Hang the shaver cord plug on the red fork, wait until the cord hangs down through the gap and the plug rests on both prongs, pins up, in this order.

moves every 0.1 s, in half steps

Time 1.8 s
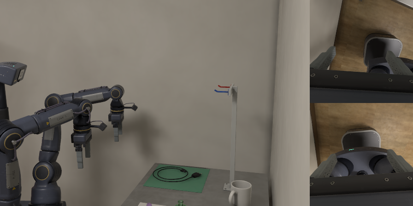C512 R425631584500600500495500400110e373583526 L452631666500600500494500400110e375586671

R498498500 L498498500
B505501495
B517504482
B532508465
R504502498 B545511450
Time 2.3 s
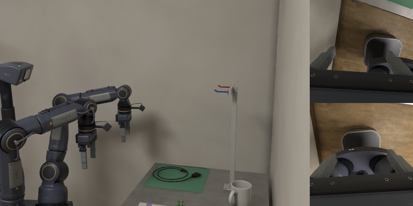C512 R433630580500600500488500401110e377583526 L466630661500600500488500401110e386586670

L504502498 B551512443
B551511443
B546510450
B533507464
B517504480
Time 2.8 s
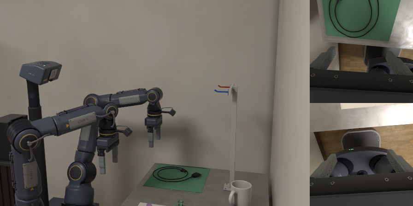C512 R453631568499600500471500404110e388583525 L499631642499600500471500404110e424586665

hold
hold
hold
hold
R500500500 L528504496500490498485
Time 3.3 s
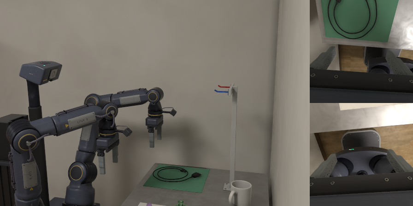C512 R453631568500600500471500404110e389583525 L500631642500600500471500404110e426586665

R496498500 L556508494500478496471
L586518491502464496500
L598524489502456494460
L606532489502450492461
L606542493502444490461
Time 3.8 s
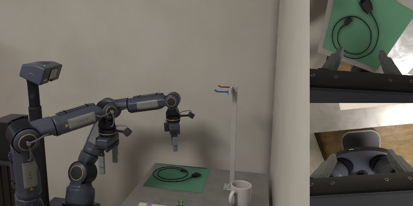C512 R453631568500600500471500404110e388583525 L524637639504600502508502400069e444590657

L594552495502442490500
L584560499502438490500
L564568500502438490500
L548572504502438490500
L528562504502450492500
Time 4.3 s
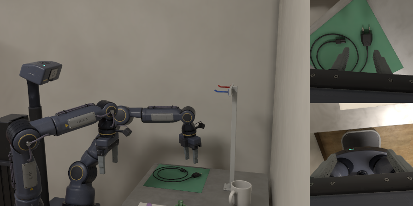C512 R453631568500600500471500404110e388583525 L543655640509599508560501420051e460597649

L514544504502466494500
L502522502500482496500
hold
hold
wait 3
L498496498
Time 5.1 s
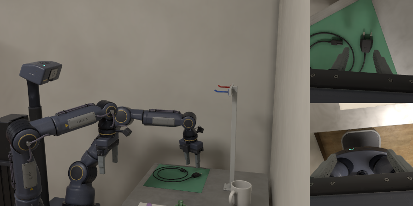C512 R453631568500600500471500404110e388583525 L544659640510599509568500427051e461598648

hold
hold
hold
L506514498
L516530496
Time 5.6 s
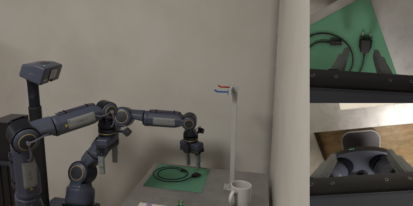C512 R453631568500600500471500404110e388583525 L545661639510599509568500427051e461598648

L520540498
L516542500500500498500
L508536500
L502528502
L500516502
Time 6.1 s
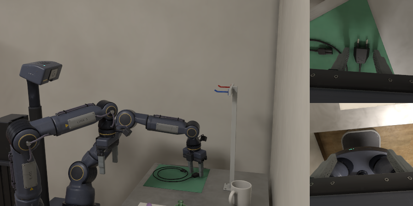C512 R453631568500600500471500404110e388583525 L548671640510599509568500427051e465601647

L500510500
hold
L498500500
L498498500500500500460
L498498500500500500460
L498500500500500500460
hold
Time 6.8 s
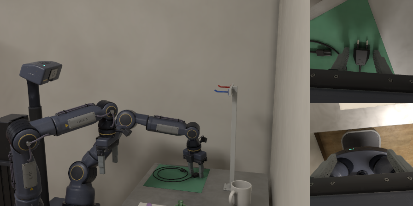C512 R453631568500600500471500404110e388583525 L548672640510599509568500427051e466602647

hold
L500496500500500500462
hold
L498498498
hold
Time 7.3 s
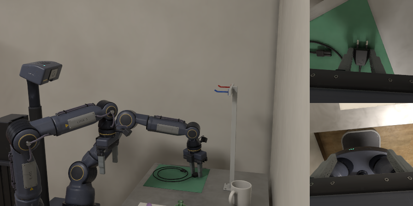C512 R453631568500600500471500404110e388583525 L548672640510599509568500427034e466602647

hold
hold
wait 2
L500468500504506488500
L504436500506514476500
L506402500510522458500
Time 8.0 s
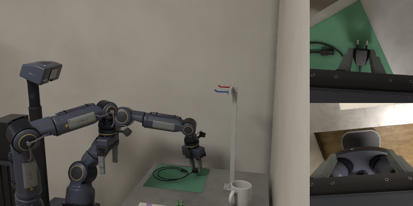C512 R453630568500600500471500404110e388583525 L549664640522597511563494423034e461598648

L510386500512528446500
L510372500514532438500
L508370498514530438500
L506366496514530438500
L504360494514532438500
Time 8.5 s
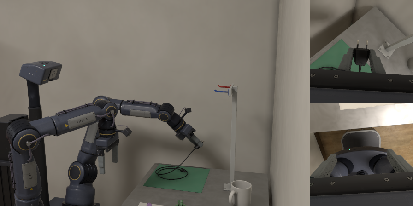C512 R453631568500600500471500404110e388583525 L552630639573568508531479407034e437587657

L504360492514532438500
L502356490514532438500
L500360488514532440500
L500358488514530440500
L500378490512526446500
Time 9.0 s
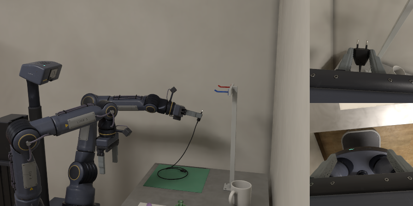C512 R453631568500600500471500404110e388583525 L553593636597521489492485401034e421586666

L500394490510524454500
L500406490508520462500
L500424492506514472500
L500446494504510482500
L500456494502508486500
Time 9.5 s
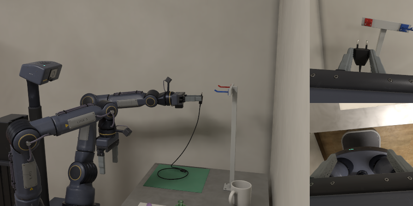C512 R453631568500600500471500404110e388583525 L553574634597495477477495403034e420586667

L500460494502508488500
Re500500500 L500460496504508488500e512504506
L500460496504508486500e514510510
L502452496504508486500
L504440492502506488500
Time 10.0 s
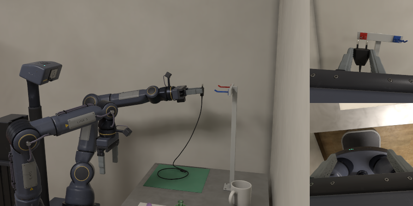C512 R453631568500600500471500404110e388583525 L554564633595486471471500404034e423587668

L508448490
L512456488
L512458492
L512456492
L518462490
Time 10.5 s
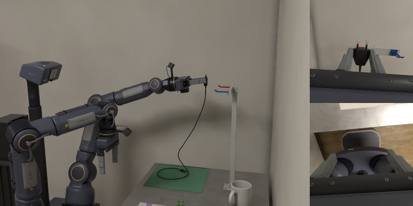C512 R453631568500600500471500404110e388583525 L558553631594485471470501404034e430587665

L532470486500500500500
L532480486
L516490492
hold
hold
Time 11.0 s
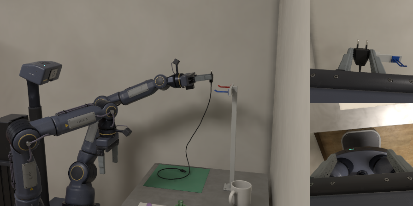C512 R453631568500600500471500404110e388583525 L563549629595486471470501404034e437588661

hold
hold
hold
hold
hold
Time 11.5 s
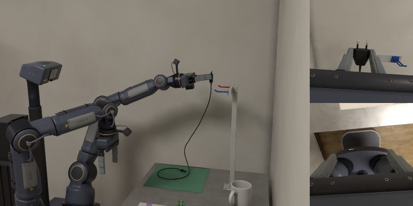C512 R453631568500600500471500404110e388583525 L563549629595486471470501404034e437588661

hold
hold
hold
L498498500
L500498500
L514498494
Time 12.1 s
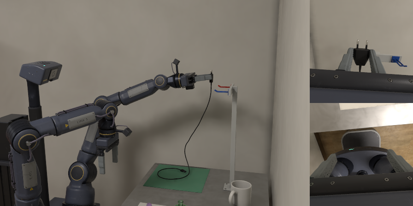C512 R453631568500600500471500404110e388583525 L564549629594486471470501404034e437588661

L532496488500500502500
L542498484
L540498486
L536502488
L534506490
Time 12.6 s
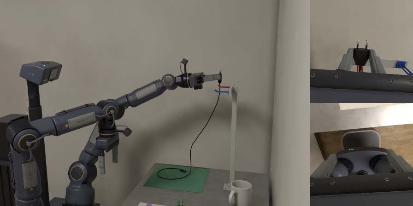C512 R453631568500600500471500404110e388583525 L574550626595487471470500404034e449592656

L526512490
L514514494
L506512496
L502510498
L498508498
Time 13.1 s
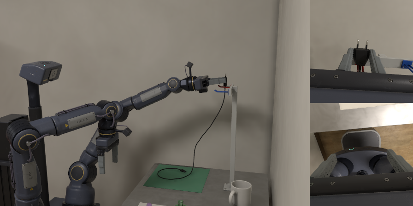C512 R453631568500600500471500404110e388583525 L578553624595486471470500404034e453594655

L496504500
hold
hold
hold
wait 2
L498500500500500500514
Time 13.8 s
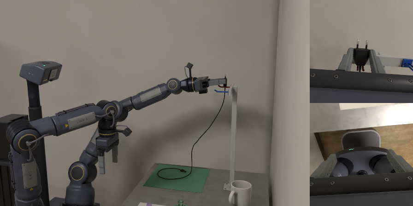C512 R453631568500600500471500404110e388583525 L578554625595486471470500404034e452594655

L498500500500500500511
hold
hold
L488496502500500500513
L470496508
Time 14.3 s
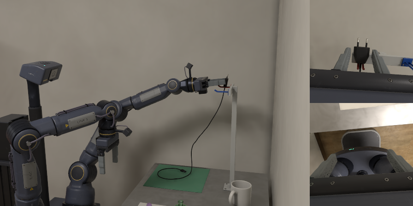C512 R453631568500600500471500404110e388583525 L577554625595486471470500404045e451593656

L446496516500500500527
L422496522
L410496525
L408498525
L420500524
